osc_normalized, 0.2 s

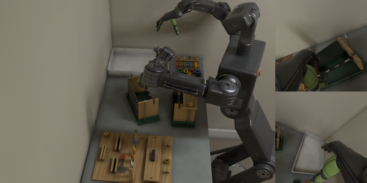R 470 -248 329, 0 0 -100, 100 1 0, 96, tips 15 -12 123, 21 106 124, 4 106 125, -13 107 122, -28 104 102. L 467 57 151, -3 3 -100, -71 -71 0, 13, tips 17 -27 106, 18 -67 108, 6 -43 74, -10 -40 66, -21 -39 59. Base. Camera -61 1376 1390, 30 -68 -67, -92 -40 -1

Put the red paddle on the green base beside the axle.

[0.000, 0.000, 0.000, 0.000, 0.000, 0.000, -1.00, 0.000, 0.000, 0.000, 0.000, 0.000, 0.000, 0.000, 0.000, 0.000, 0.000, 0.000, 0.000, 0.000, 0.000, 0.000, 0.003, 0.000, 0.015, 0.000, 0.000, 0.000, 0.73, 0.000, 0.000, 0.000, 0.000, 0.000, 0.000, 0.000, 0.000, 0.000, 0.000, 0.000, 0.000, 0.000, 0.000, 0.000, 0.000, 0.000, 0.000]
